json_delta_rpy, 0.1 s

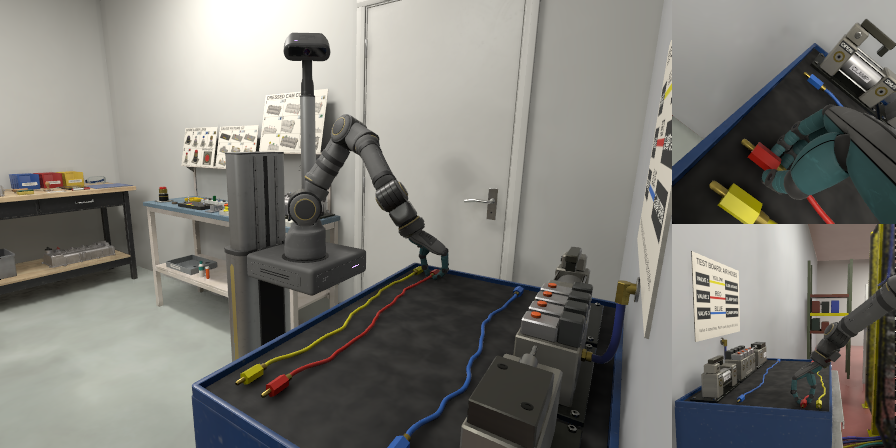R 500 -23 14, -7 20 -98, 100 2 -6, 12, tips 13 25 104, 18 52 105, 4 48 105. Base. Camera 853 -885 324, -59 78 -20, 80 60 0

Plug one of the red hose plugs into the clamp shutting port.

{"arm": {"grip": 0.00, "thumb": {"thumb_x": 1.1, "thumb_y": 3.6, "thumb_z": -1.0}, "index": {"index_x": 0.0, "index_y": -2.1, "index_z": -0.1}, "middle": {"middle_x": 0.0, "middle_y": -1.1, "middle_z": 0.1}}}
